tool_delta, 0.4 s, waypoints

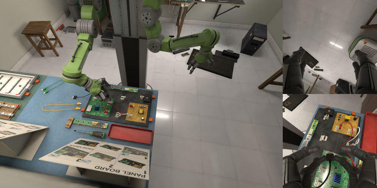R -194 695 451, 53 84 8, 15 0 -99, 44, tips 18 -30 130, 18 30 131, -18 17 145, -18 -17 145. L 408 649 651, 23 96 14, -95 25 -20, 126, tips 18 74 147, 18 -74 147, -18 -74 147, -18 74 147. Base. Camera 825, 1 83 55, 100 -1 0

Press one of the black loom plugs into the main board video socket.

R486499516519466456499i500499499m500482493r500518493 L500500500 B500500500
